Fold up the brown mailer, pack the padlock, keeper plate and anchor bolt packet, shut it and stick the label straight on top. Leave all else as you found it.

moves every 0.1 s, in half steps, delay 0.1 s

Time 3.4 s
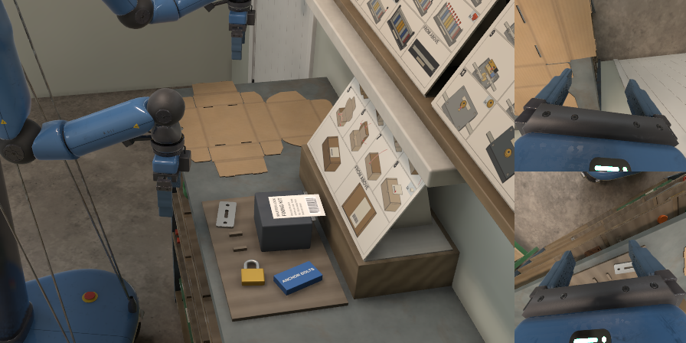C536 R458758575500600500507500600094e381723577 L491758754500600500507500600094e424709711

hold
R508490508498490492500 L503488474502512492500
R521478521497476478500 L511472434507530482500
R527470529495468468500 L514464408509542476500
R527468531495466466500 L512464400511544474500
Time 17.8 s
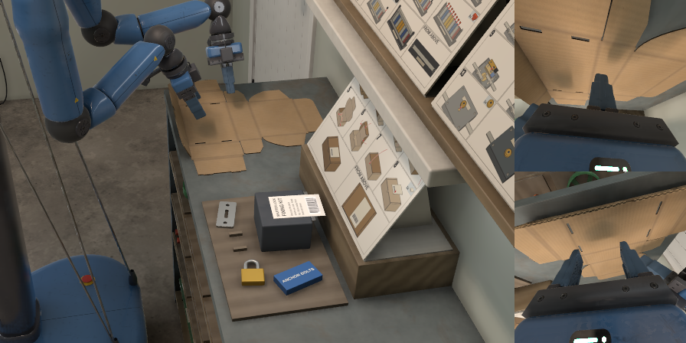C536 R469766680541589517479492597066e401727605 L490768714521591463596488525000e402722712

R527572525490502475500 L573508551525496490500
R517564519495498483500 L584516538529496491500
R508552507496498492500 L587518529529496491500
R500536500 L588518527529496489500
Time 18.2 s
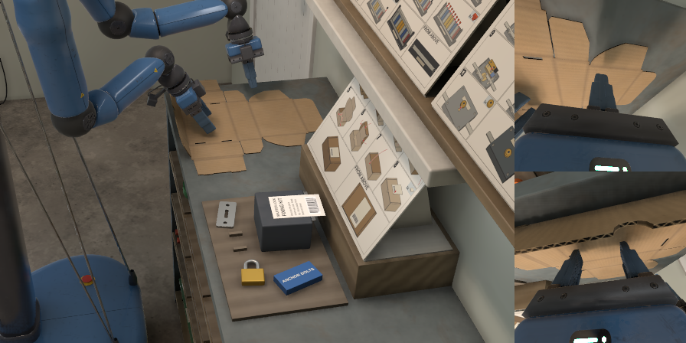C536 R473779684553584511480500598066e402727608 L505771723527594479594478525000e410718713

R498520499 L588518527529498489500
L588520527529498489500
L587522529529496491500
R497520497 L582520527526496492500
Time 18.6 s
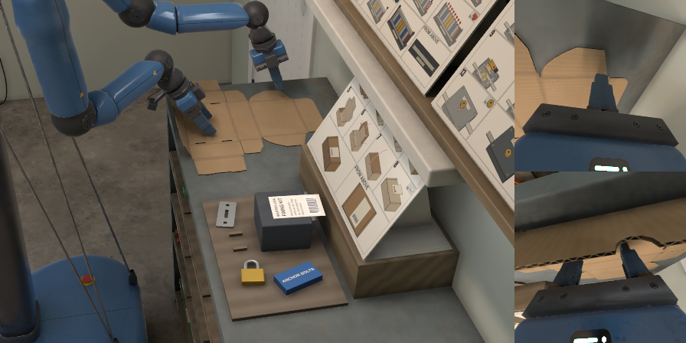C536 R474780685554583511480500598066e403726609 L524775729534594501592466520000e425709713

L556512516517498493500
L523504506508500496500
L504502499503500499500
hold
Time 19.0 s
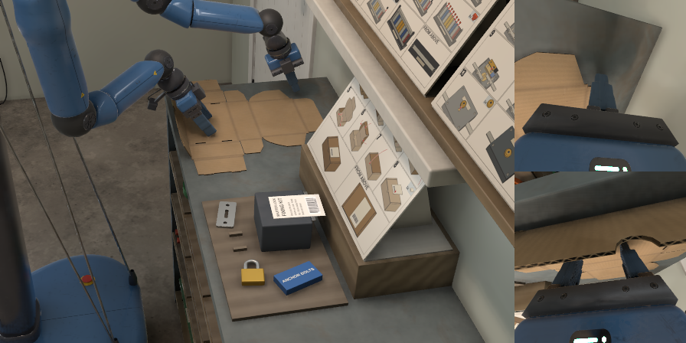C536 R474780685554583511480500598066e402727609 L533777733537592511591461518000e436700713

hold
L495516502501500504500
L485536501503498510500
L487532500503498510500
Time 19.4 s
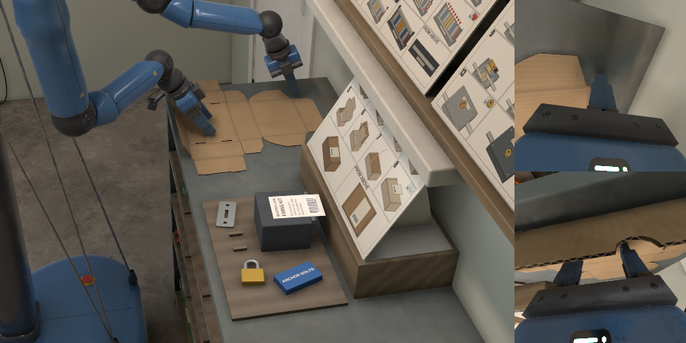C536 R474780685554583511480500598066e402727609 L532779733535593512591463518000e437699713

L496512501502500505500
L491506501
L484506498
L484506498
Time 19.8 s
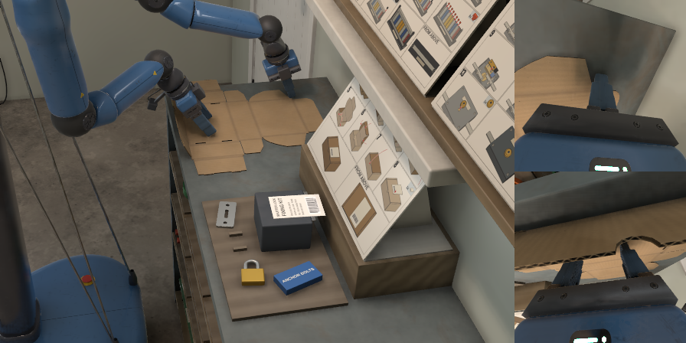C536 R473780685554583511480500598066e402727609 L530781732533593514592465517000e436700712

hold
L492498499
L492488499
L488474498497502503500
